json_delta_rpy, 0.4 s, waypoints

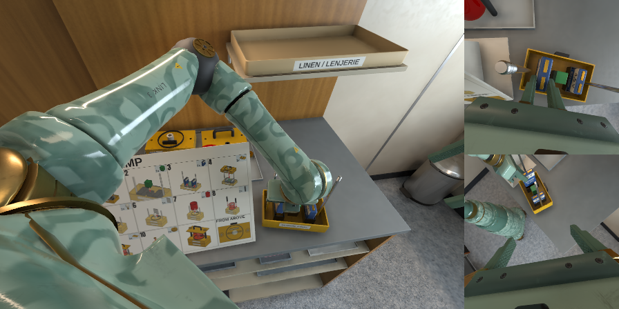R 572 -122 289, -16 47 -87, 95 31 0, 110. L 440 136 111, 31 22 -93, 55 -84 -1, 21. Base. Head 39 46. Camera 106 51 618, 54 44 -72, 63 -78 0

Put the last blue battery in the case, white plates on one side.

{"right": {"position": {"x": -0.1, "y": 0.0, "z": 0.0}}, "left": {"position": {"x": 1.0, "y": 0.1, "z": -5.7}, "rotation": {"roll": -1.1, "pitch": -0.2, "yaw": 0.0}, "grip": 0.00}, "head": {"pan": -0.1, "tilt": 0.0}}
